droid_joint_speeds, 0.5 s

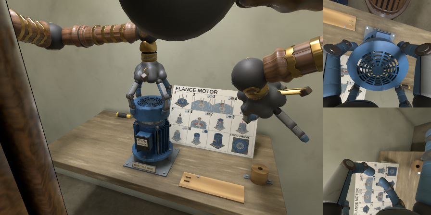R joints 77 98 -126 146 6 -77 -40, 580 -409 291, 77 -27 -57, -33 61 -73, 22, tips 0 -21 163, 146 0 158, 0 21 163, -146 0 157. L joints 30 79 -92 118 79 -94 59, 538 10 263, 0 0 -100, -87 49 0, 148, tips 0 85 179, 83 0 179, 0 -82 179, -85 0 179. Torso joints 418. Base. Camera -138 -316 569, 85 35 -39, 37 -93 -2

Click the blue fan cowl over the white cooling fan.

[0.00, 0.00, 0.00, 0.00, 0.00, 0.00, 0.00, 0.89, 0.000, 0.000, 0.000, 0.000, 0.000, 0.000, 0.000, 0.000, 0.000, 0.000, 0.000, 0.000, 0.01, -0.08, -0.10, -0.03, -0.12, 0.05, -0.02, 0.32, 0.000, 0.000, 0.000, 0.000, 0.000, 0.000, 0.000, 0.000, 0.000, 0.000, 0.000, 0.000, 0.000, 0.000, 0.000, 0.000]
